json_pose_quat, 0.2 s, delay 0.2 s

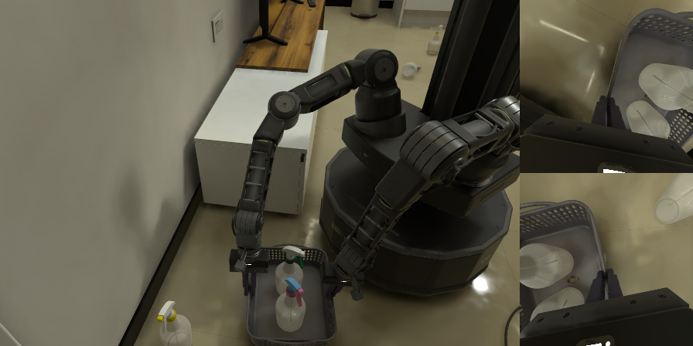R 617 -60 86, 12 13 -98, 81 -59 2, 9. L 417 80 86, 1 -22 -97, 80 -58 14, 6. Camera 927 495 1072, -42 -65 -64, -83 55 -2
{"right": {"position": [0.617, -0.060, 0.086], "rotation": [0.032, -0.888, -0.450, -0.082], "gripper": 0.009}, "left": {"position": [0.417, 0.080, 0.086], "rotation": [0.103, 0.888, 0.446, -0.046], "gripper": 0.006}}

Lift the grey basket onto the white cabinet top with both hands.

{"right": {"position": [0.617, -0.071, 0.152], "rotation": [0.025, -0.888, -0.452, -0.086], "gripper": 0.000}, "left": {"position": [0.415, 0.070, 0.153], "rotation": [0.100, 0.888, 0.446, -0.047], "gripper": 0.000}}
